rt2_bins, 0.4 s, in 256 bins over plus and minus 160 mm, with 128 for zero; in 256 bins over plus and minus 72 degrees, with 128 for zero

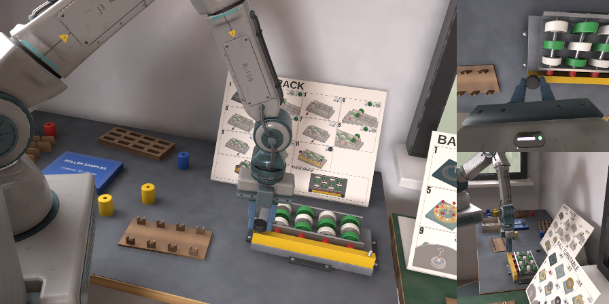R 153 -459 72, 0 0 -100, -30 -96 0, 28. Base. Camera -526 -219 648, 85 -20 -50, -19 -98 7

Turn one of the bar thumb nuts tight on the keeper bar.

0 128 128 128 128 128 44 218 128 128 128
